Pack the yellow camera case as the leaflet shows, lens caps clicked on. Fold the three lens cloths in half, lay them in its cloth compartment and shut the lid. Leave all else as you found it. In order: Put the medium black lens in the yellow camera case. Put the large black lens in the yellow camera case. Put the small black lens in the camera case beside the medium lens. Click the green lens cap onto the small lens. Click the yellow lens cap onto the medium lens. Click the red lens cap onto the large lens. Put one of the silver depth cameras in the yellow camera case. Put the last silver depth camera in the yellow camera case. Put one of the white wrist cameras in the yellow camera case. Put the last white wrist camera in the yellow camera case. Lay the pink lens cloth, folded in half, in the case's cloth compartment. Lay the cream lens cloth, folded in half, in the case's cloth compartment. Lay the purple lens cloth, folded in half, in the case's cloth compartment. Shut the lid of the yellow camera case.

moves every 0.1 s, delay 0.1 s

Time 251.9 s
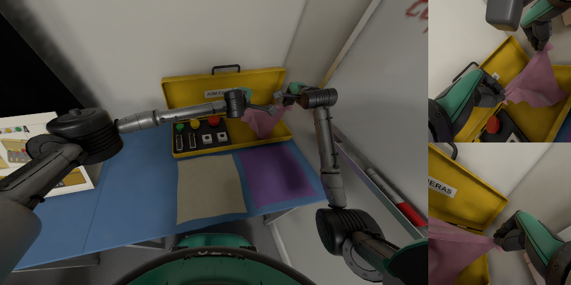C552 R576593377507592538517462591000t514539625i521549625m504548624r488547622l472549609e575594260 L529593368512593536471538412000t515459625i521445627m504449625r488453622l472451609e437554297 E500546

R500525504493500501500 L499526504493500503500
R501525504493500501500 L499526503493500503500
R501525504493500502500 L499526503493500503500
R500525505493500502500 L499526504493500502500
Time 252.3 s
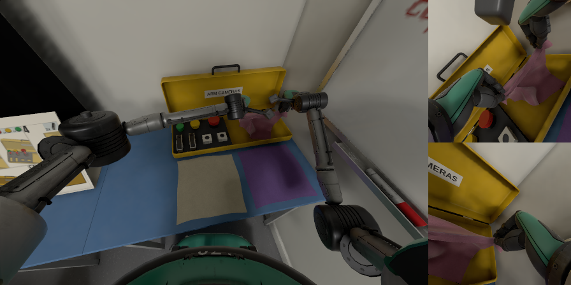C552 R575604378505596528517471594000t514539625i521549625m504548624r488547622l472549609e574593262 L529604369509596527470528409000t515459625i521445627m504449625r488453622l472451609e441555297 E500546

R500524506493500501500 L499525506493500502500
R499522508495500500500 L498523508
R498519511 L497521510498500501500
R498518513499501500500 L496519512
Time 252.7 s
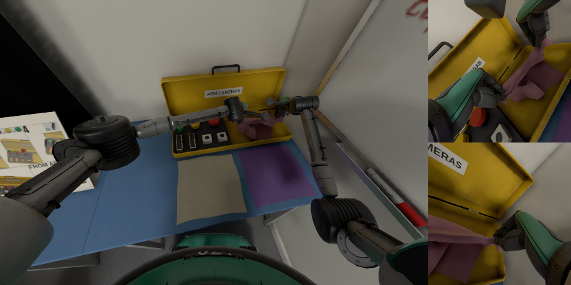C552 R575614381504598520518480596000t514539625i521549625m504548624r488547622l472549609e573591265 L529613371507598520469521407000t515459625i521445627m504449625r488453622l472451609e445557296 E500546

R498517514 L496518514499500501500e512500499
R497516514499500500500 L497517515
R498515515 L496515515
R498513515501500500500 L496514514501500499500
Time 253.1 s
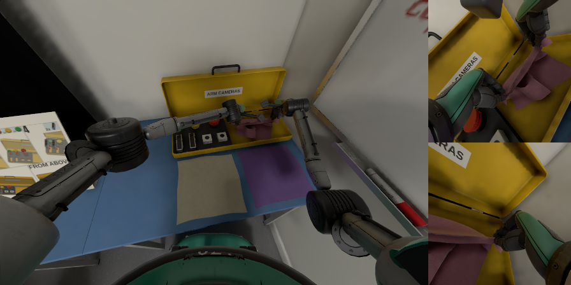C552 R574621386504598518518481597000t514539625i521549625m504548624r488547622l472549609e571589270 L528621377506598518469519407000t515459625i521445627m504449625r488453622l472451609e451558295 E500546

R497511514503500500500e500494508 L496512514502500499500
R497509514504500499500e504493508 L496511514503500499500
R498508513504500499500e502493508 L496510514503500499500
R498508514504500499500e497493509 L496510514503500499500
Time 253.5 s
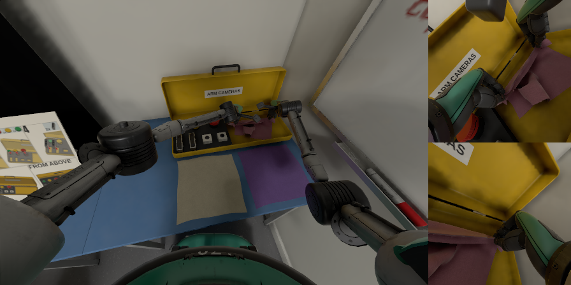C552 R573626393504597522518478596000t514539625i521549625m504548624r488547622l472549609e571586274 L526625383507597521469522408000t515459625i521445627m504449625r488453622l472451609e456560294 E500546

R497508513503500500500 L496509513503500499500
R498505509502500500500 L497506508
hold
hold
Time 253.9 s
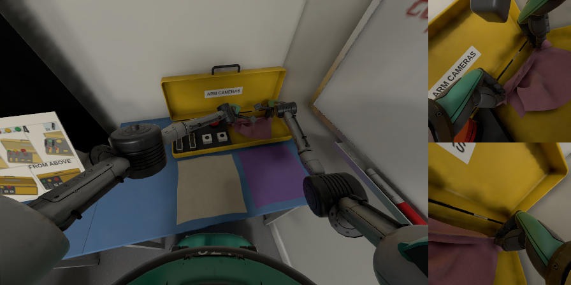C552 R572629397504597525518475595000t514539625i521549625m504548624r488547622l472549609e569583277 L525628388509597524469525408000t515459625i521445627m504449625r488453622l472451609e462560293 E500546

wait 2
Lm500506497
Rt502517493i499493497m500500499r499505500l499504501 Lt502484493i500510496m500502498r499496500l499496501
Rt501500498i500508501m500512501r499510500l498512501 Lt501501498i500495499m500491500r499485501l498487501
Rt501486500i500520501m500521501r499520501l500523500 Lt500516500i500487499m500484500r499477500l500477501
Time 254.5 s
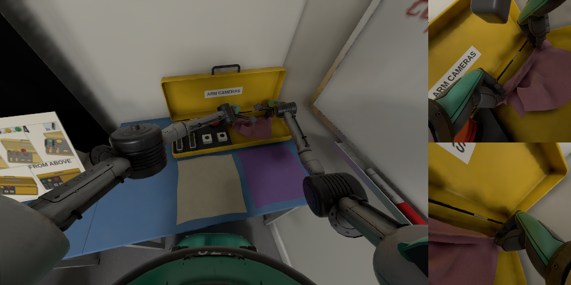C552 R572629397504597525518474595000t514539625i521549625m504548624r488547622l472549609e569583277 L525628388508597524469526408000t515458625i521445627m504448625r488452622l472451609e462560293 E500546

Rt502484500i500522501r499522501l500520500 Lt500520500i500482499r500480501l501482500
Rt501484500i500519499m500513500r501514499l501512499 Lt499519501i500487499m500487500r501489499
Rt500492500i500509499r501507499l501506499 Lt500509500i500495500r501495499l501495499
Rt500498500i500502499 Lt500502500m500496500
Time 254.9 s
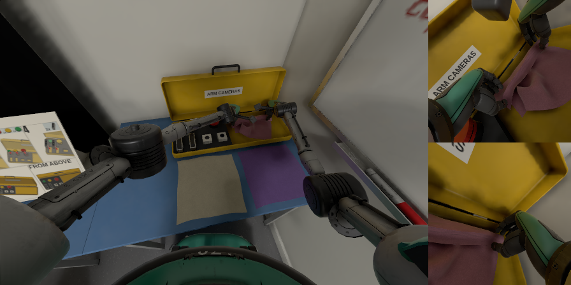C552 R572629397504597525518474595029t515525625i521569626m504569625r487570622l471571610e569583277 L525628388508597524469525408030t515475624i521429625m504432625r487430622l472430610e462560293 E500546

Rl501502500 Lm500499500r500499500
hold
L500499500
R499494499 L500494500
R499487499 L499487501
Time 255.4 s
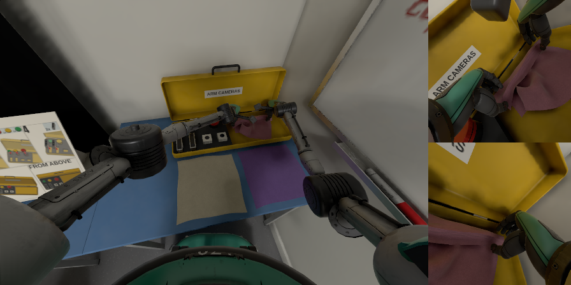C552 R572628397504597525518474595034t515522625i521571625m504571625r487571622l472574609e569583277 L525628388508597524469525408034t515478624i521429626m504428625r488428622l472427609e462560293 E500546

R499482499 L498483501
R499482499 L498482500
R498489493497500500500 L498482495499501501500
R498497485494500501500 L497483489497503501500
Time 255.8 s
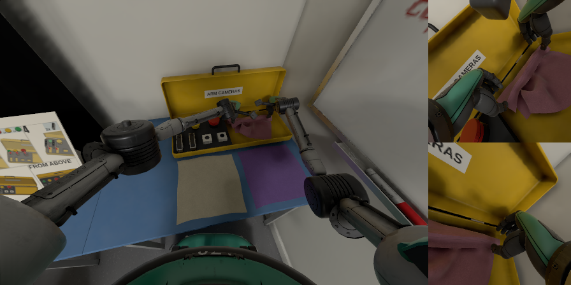C552 R571622397504597526518474595034t515522625i521571625m504571625r487571622l472574609e570583277 L525622388508597524469526408034t515478624i521429626m504428625r488428622l472427609e458559294 E500546

R497501479493500501500 L496483484496504501500
R497502478493500502500 L495482483496504502500e476490506
R497501479492500502500 L496482483496504502500
R497501479492500502500 L496483483495504502500
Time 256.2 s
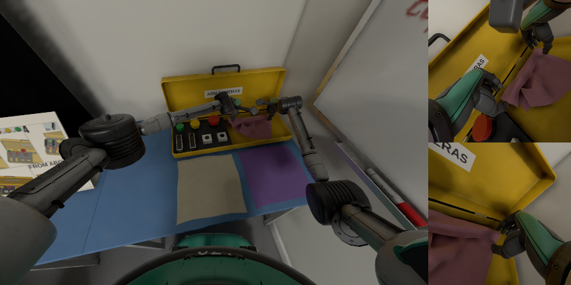C552 R570622388503599516518484597034t515522625i521571625m504571625r487571622l472574609e571587272 L523614381507598519464521409034t515478624i521429626m504428625r488428622l472427609e446555297 E500546

R497502479492500501500 L496483483495503501500
R498503479492500501500 L496483484496503501500
R498506483493500501500 L498488489497503501500
R498510487496500501500 L499495495
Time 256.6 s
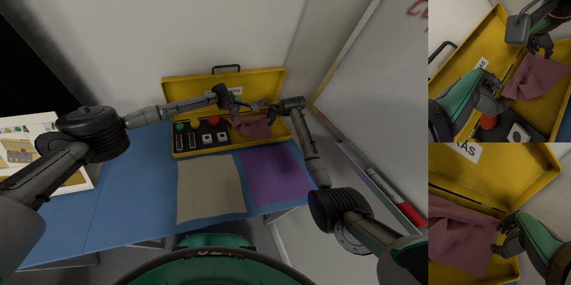C552 R569623380501600506518494598034t515522625i521571625m504571625r487571622l472574609e572589270 L522608375506599514460516410034t515478624i521429626m504428625r488428622l472427609e440552297 E500546

R498513490497500501500
R499513491
R499508494498500500500
R500504497
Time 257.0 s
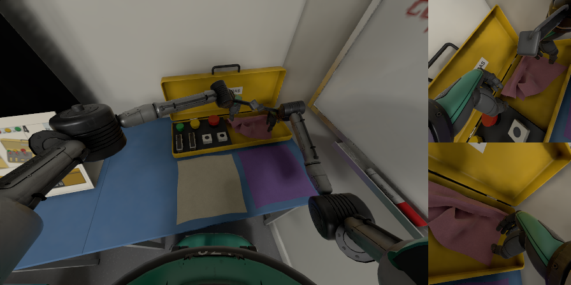C552 R568628375500600501519499598034t515522625i521571625m504571625r487571622l472574609e572590267 L521606374506599513459514410034t515478624i521429626m504428625r488428622l472427609e439552297 E500546

hold
hold
R500503500
R499506500
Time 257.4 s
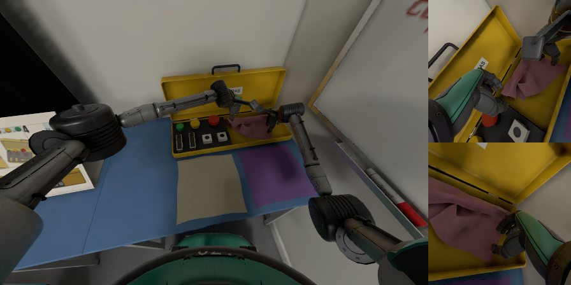C552 R568629374500600500519500598034t515522625i521571625m504571625r487571622l472574609e572591267 L521606374506599512459514410034t515478624i521429626m504428625r488428622l472427609e439552298 E500546

R498508499
R498508499
R499508500
R500506500
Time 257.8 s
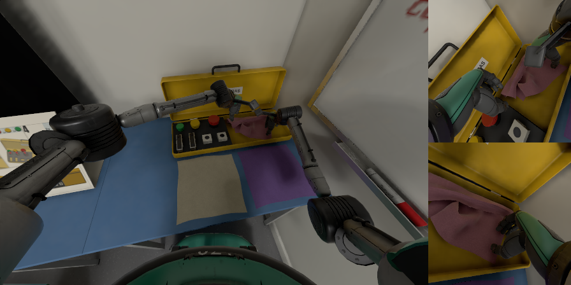C552 R568632374500600500519500598034t515522625i521571625m504571625r487571622l472574609e572591266 L521606374506599512459514410034t515478624i521429626m504428625r488428622l472427609e439552298 E500546

R501504500
R500505500
hold
R501505500
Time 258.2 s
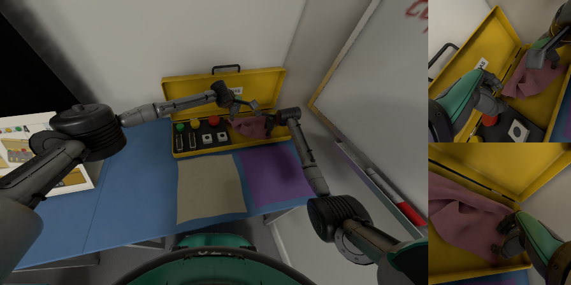C552 R568633375500600500519500598034t515522624i521571625m504571625r487571622l472574609e572591267 L521606374506599513459514410034t515478624i521429626m504428625r488428622l472427609e439552298 E500546

R503505503500499500500t500501500
R506505505500498500500
R507505507500497500500
R508505508500497500500
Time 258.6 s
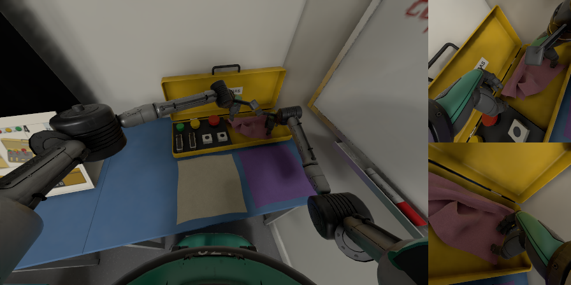C552 R569633376500600500517500599035t516521624i521571625m504571625r487571622l472574609e572590268 L521606374506599513459514410034t515478624i521429626m504428625r488428622l472427609e439552298 E500546

R507505508501497500500
R507505507501497500500
R507505507500497499500
R507505508500497499500t499502499
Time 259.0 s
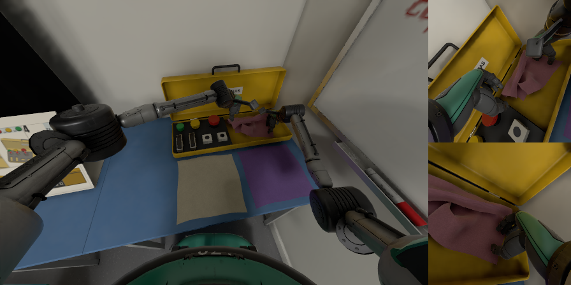C552 R571633379499600500512500599035t516521624i521571625m504571625r487571622l472574609e573588271 L521606374506599513459514410034t515478624i521429626m504428625r488428622l472427609e439552298 E500546

R507505508500497500500
R507504507501497500500t499503500
R505504504t499502500
Rt500502500i500499500r500496500l500495500
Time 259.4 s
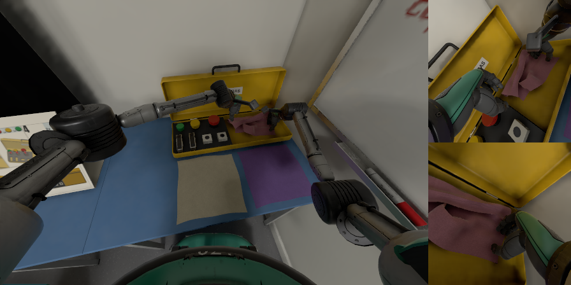C552 R574633382500600500508500600033t515523624i521571625m504571625r487571622l472574609e574585274 L521606374506599513459514410034t515478624i521429626m504428625r488428622l472427609e439552298 E500546

Rt500506499i500497500m500498500r500494500l500494500
Rt500506499i500496500
Ri500498500l500497500
Rt500501500i500499500m500499500r500498500l500498500
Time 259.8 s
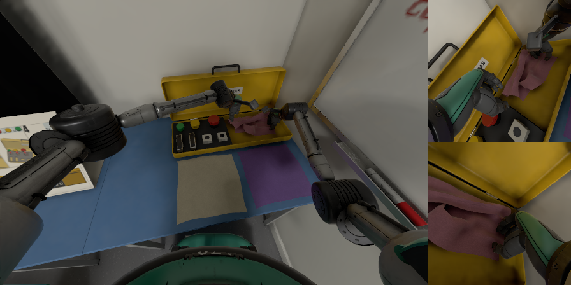C552 R574633383500600501508499600026t515527623i521568625m504569625r487566622l472568609e574585274 L521606374506599513459514410034t515478624i521429626m504428625r488428622l472427609e439552298 E500546

Rm500499500r500498500l500498500
Rt500498501l500498500
R501503499
R501499499499500500500r500499500
R501495498l500499500
R501491498r500499500
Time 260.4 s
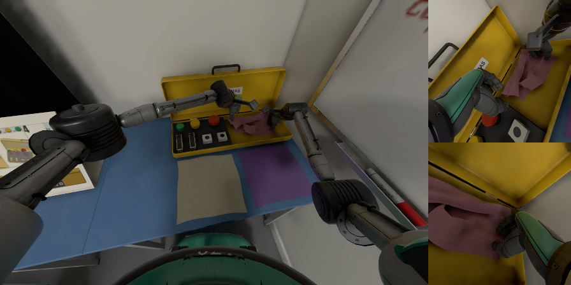C552 R574633382500600500508500600025t515528624i521567625m504568625r488564622l472566610e574585274 L521606374506599513459514410034t515478624i521429626m504428625r488428622l472427609e439552298 E500546

R500490498
Rt500496500i500504500m500503500r500509500l500509500 L500499499
Rr500509500
R500499500
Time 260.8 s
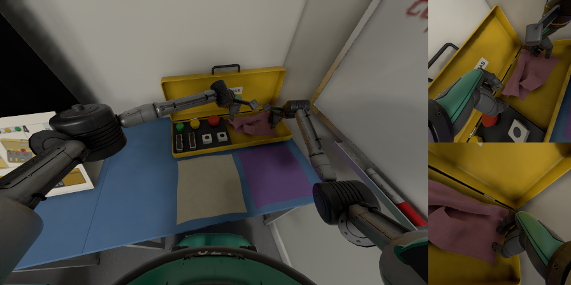C552 R574630382500600500508500600027t515526624i521568625m504568625r487564622l472566610e574585274 L521606374506599513459514410034t515478624i521429626m504428625r488428622l472427609e439552298 E500546

R500499500
R500500499t500496500i500503500m500504500r500504500l500503500
R500501496500501500500
R500501493500503500500
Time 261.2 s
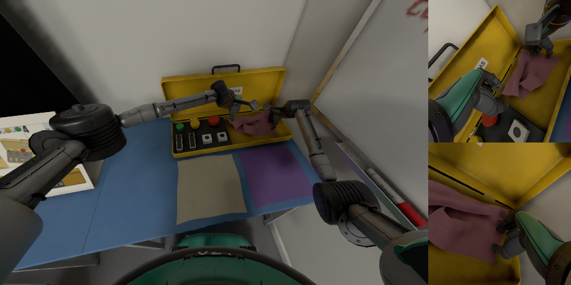C552 R574630382500600500508500600034t515522624i521572625m504571625r487572622l472574610e574585273 L521606374506599513459514410034t515478624i521429626m504428625r488428622l472427609e439552298 E500546

R500501491500503500500l501501500
R500502490500503500500
R500502491500503500500
R499502492500503500500
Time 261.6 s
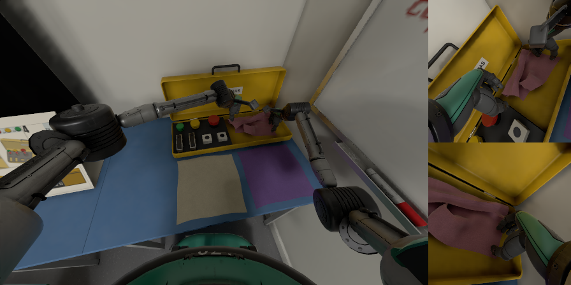C552 R574631378500600500512500599040t515519624i521574625m504575625r487575622l473577610e575587270 L521606374506599512459514410034t515478624i521429626m504428625r488428622l472427609e439552298 E500546

R499503495
R500505498
R500505500
R500504500
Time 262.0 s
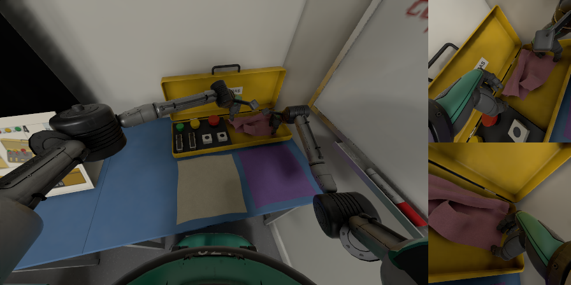C552 R574632376500600500515500599040t515519624i521574625m504575625r487575622l473577610e575589268 L521606374506599513459514410034t515478624i521429626m504428625r488428622l472427609e439552298 E500546

R500504500
R500505500
hold
hold
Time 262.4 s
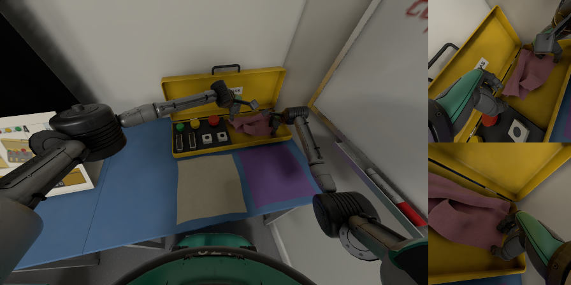C552 R574633377500600500515500599040t515519624i521574625m504575625r487575622l473577610e575589269 L521606374506599513459514410034t515478624i521429626m504428625r488428622l472427609e439552298 E500546

Rt500500501r500499500l500501500
Rt500504500i500496500m500496500r500495500l500497500
hold
Rt500505500i500496500r500495500
Ri500496500m500496500r500495500l500496500
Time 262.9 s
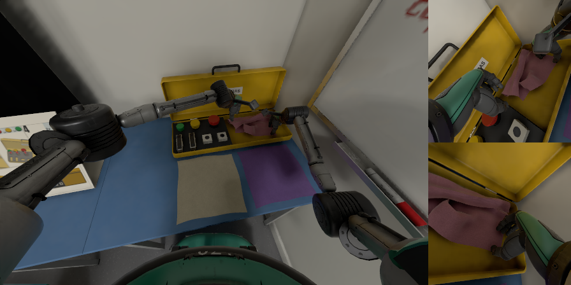C552 R574633377500600500515500599037t514520624i521571625m504572625r487571622l473575610e574589269 L521606374506599513459514410034t515478624i521429626m504428625r488428622l472427609e439552298 E500546

Ri500496500m500496500r500495500
Rt501504500i500496500m500496500r500495500l500496500
Rt501505500i500496500m500496500r500495500l500495500
Ri500496500m500496500r500495500
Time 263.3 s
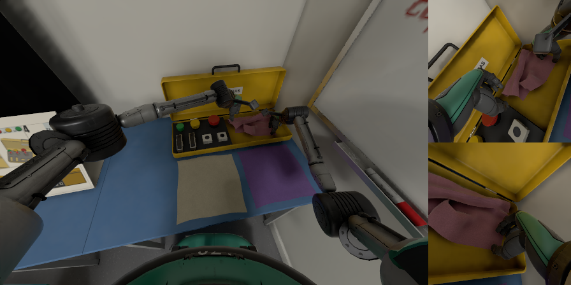C552 R574633377500600500515500599030t514522624i521567625m504567625r487566622l473571610e574589269 L521606374506599513459514410034t515478624i521429626m504428625r488428622l472427609e439552298 E500546

Rt500505500i500496500m500496500r500495500l500495500
Rt500505500i500496500m500496500r500494500l500494500
Rt500505500i500496500m500496500r500494500l500494500
Rt500505500i500496500m500496500r500494500l500494500
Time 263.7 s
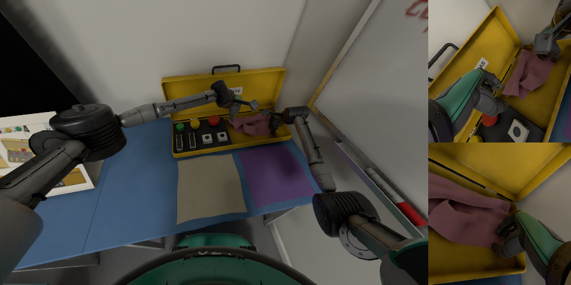C552 R574633377500600500515500599021t514526624i521561625m504562625r487558622l472563610e574589269 L521606374506599513459514410034t515478624i521429626m504428625r488428622l472427609e439552298 E500546

Rt501505500i500495500m500496500r500494500l500494500
Rt501506500i500495500m500496500r500494500l500494500
Rt501506500i500495500m500496500r500494500l500494500
Rt500506500i500495500m500496500r500495500l500494499
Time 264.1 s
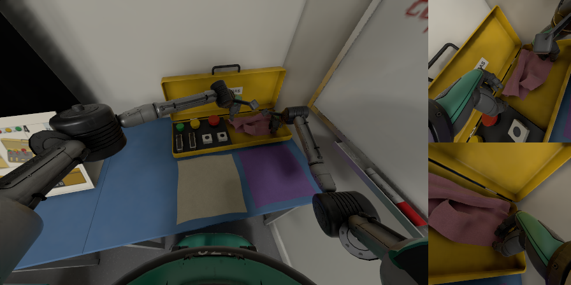C552 R574633377500600500515500599012t515530624i521557625m504558625r487552622l472557610e574589269 L521606374506599513459514410034t515478624i521429626m504428625r488428622l472427609e439552298 E500546

Rt500506500i500494500m500496501l500494499
Rt500506499i500494499m500496500
Rt501506500i500494499m500495500
Rt501506500m500494500
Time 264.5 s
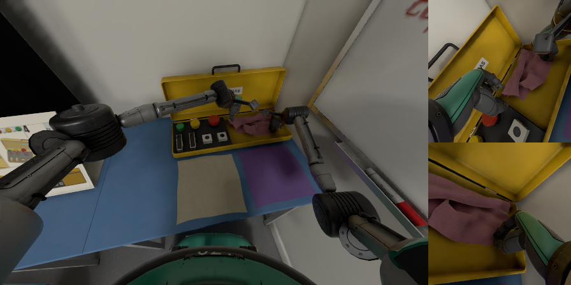C552 R574633377500600500515500599002t514536625i521552626m504553626r487547622l472550609e574589269 L521606374506599513459514410034t515478624i521429626m504428625r488428622l472427609e439552298 E500546

Rt501505500i500497499m500495500
Rt501506498i500497499m500498499
Rt502516495i499494498m501495498
Rt503523491i498490495m501493496
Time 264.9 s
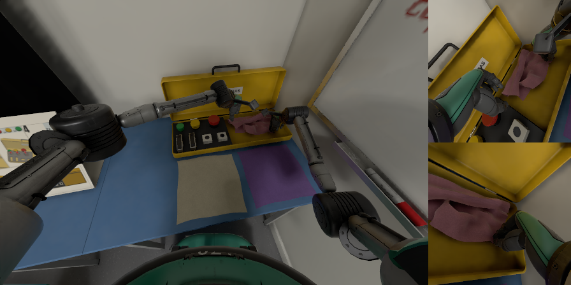C552 R574633377500600501515499599000t514538625i521547624m504549626r487547622l472549609e575589268 L521606374506599513459514410034t515478624i521429626m504428625r488428622l472427609e439552298 E500546

Rt503524490i498489495
hold
hold
hold
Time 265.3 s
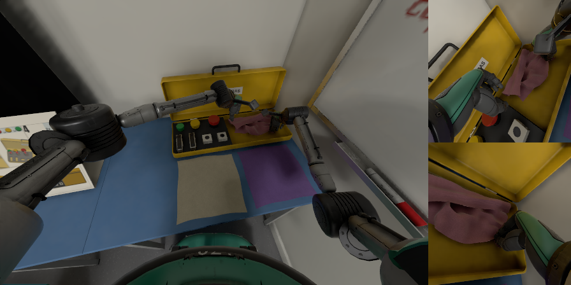C552 R574633377500600501515499599000t512542624i519548625m504547625r487547622l472549609e574589268 L521606374506599513459514410034t515478624i521429626m504428625r488428622l472427609e439552298 E500546

hold
R500501499
R500497499
R501493499
R501489499
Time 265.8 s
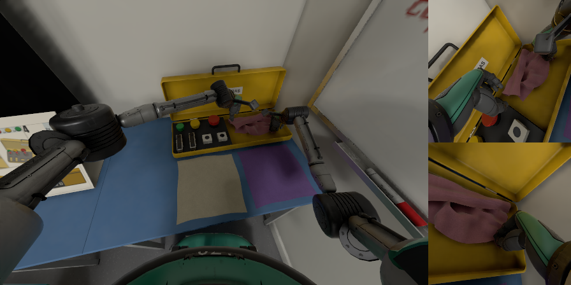C552 R574633376500600500515500599000t513542624i520548625m504548625r487547622l472549609e574589268 L521606374506599512459514410034t515478624i521429626m504428625r488428622l472427609e439552298 E500546

R502484496503502499500 L499499499500501500500
R503480494506503498500 L499500499500503500500
R505478492508503498500 L499500498500504500500
R505477492508504499500 L499500498500503500500
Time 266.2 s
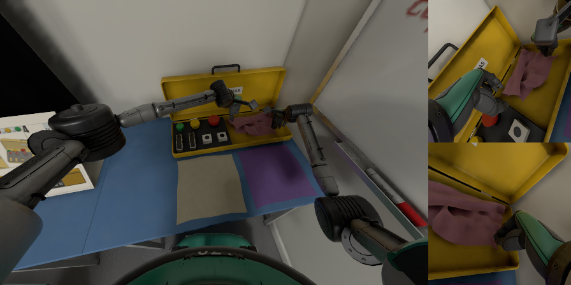C552 R575627375501600505517495598000t513542624i520548625m504548625r487547622l472549609e576590265 L521606374506599512457514411034t515478624i521429626m504428625r488428622l472427609e439552298 E500546

R505478492508504499500t504511497i501496498m500500499r500504500l500504500 L499500498500503500500
R505478493508503498500 L499500498500504500500
R505478493508503498500 L499500498500504500500
R504479493507503498500t503510496 L499500498500503500500
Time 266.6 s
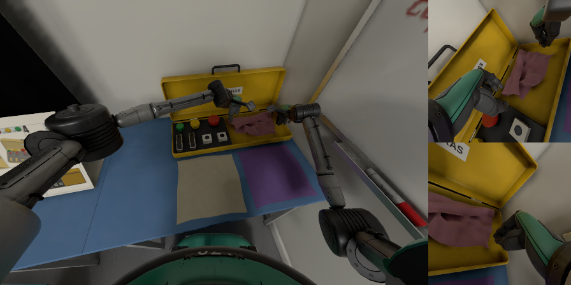C552 R577617373504599517522483596000t513543624i521550625m504549625r487550622l472552609e577593259 L521606373507599512452514413034t515478624i521429626m504428625r488428622l472427609e437552297 E500546

R503488495505503499500t502504498i499497499m501499499 L499499499500502500500
Rt501500500i499499500m501500500
R500500500t501501499
Ri500498499m500499500 L500500500
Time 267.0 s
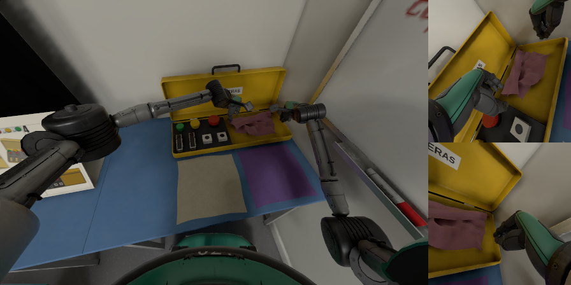C552 R578612371506597524525475594000t514543624i522551626m504550625r487551622l472553609e577595256 L520606372507599512450514415034t515478624i521429626m504428625r488428622l472427609e436552297 E500546

Rt501501499
Rt501502499
Rt501503499 L500500499
hold
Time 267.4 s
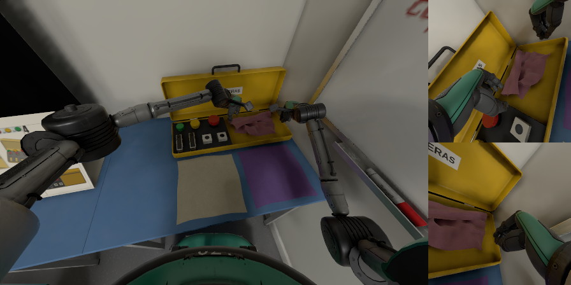C552 R578612371506597524525476594000t514542623i522551625m504550625r487551622l472553609e577595256 L520606372507599512450514415034t515478624i521429626m504428625r488428622l472427609e436552297 E500546

hold
L499500499
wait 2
R498504503497499501500t501500500i500501500m500502500r500502500l500502501
R497508506495499501500t500490501i500511502m500512501r500511501l498510502
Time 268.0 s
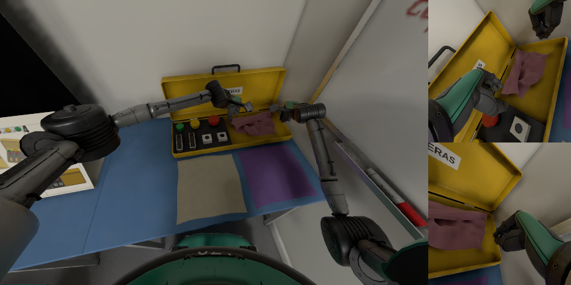C552 R578612371506597524525476594000t514542623i522551625m504550625r487551622l472553609e577595256 L520606372507599512450514415034t515478624i521429626m504428625r488428622l472427609e436552297 E500546

R497511507494499501500t500479501i501518502m500517501r500517500l500521501
R497511507494499501500t500477500i500522500m500519500r500519500
R497510507494499501500i499517499m500514499r500512499
R497510507495499502500i499509498m500510499r500510499l501507499
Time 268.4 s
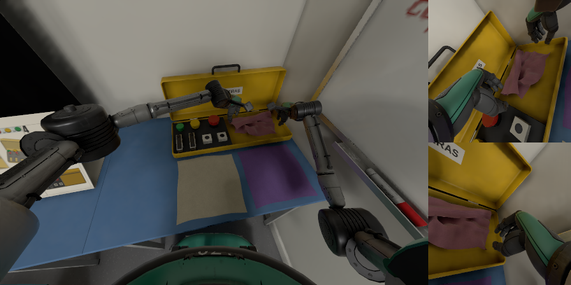C552 R577616373504599516524484596026t514525625i522567627m504565626r487566622l471571610e576593261 L520606372507599512450514415034t515478624i521429626m504428625r488428622l472427609e436552297 E500546

R497510507495499502500t501497500
R497510507494499501500t501500500
R496510507494499501500t501500501r500501500
R496511507495499501500
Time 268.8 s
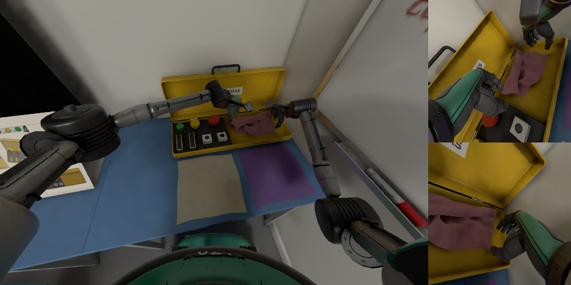C552 R576620376502600507523492597043t515518624i521576625m504575625r487576621l472578609e575590266 L520606372507599512450514415034t515478624i521429626m504428625r488428622l472427609e436552297 E500546

R497511507495499501500
R497510507495499502500
R497510507494499502500
R497510507495499501500
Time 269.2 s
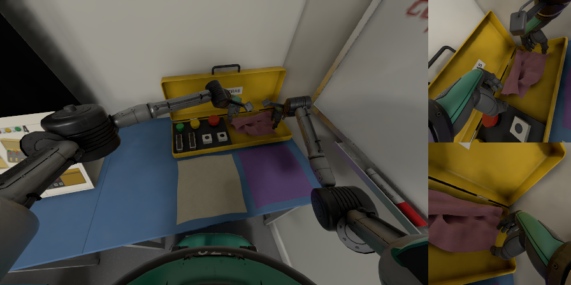C552 R574625379500600499521501598043t515518625i521576625m504575625r487576621l472578609e573587272 L520606372507599512450514415034t515478624i521429626m504428625r488428622l472427609e436552297 E500546

R498508504497499500500
R499507501 L500500500
R500506501
R500506501
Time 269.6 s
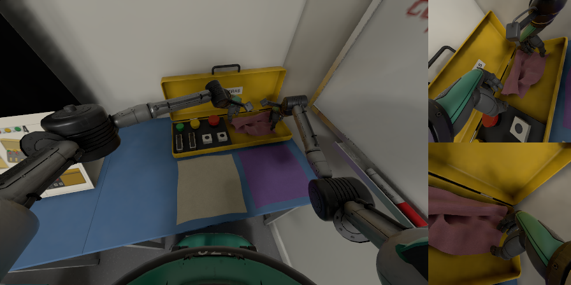C552 R573629380499600494520506598043t515518625i521576625m504575625r487576621l472578609e572584275 L520606372507599512450514415034t515478624i521429626m504428625r488428622l472427609e436552297 E500546

R500504500
hold
hold
R500499500
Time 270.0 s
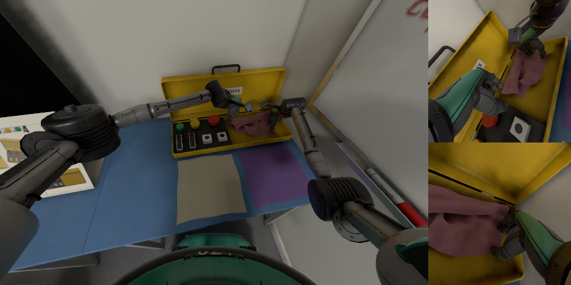C552 R573631381499600494520506598043t515518625i521576625m504575625r487576621l472578609e572584275 L520607372507599512450514415034t515478624i521429626m504428625r488428622l472427609e436552297 E500546

hold
R500502500
R500504500
R500505500
R500505500
R500505500
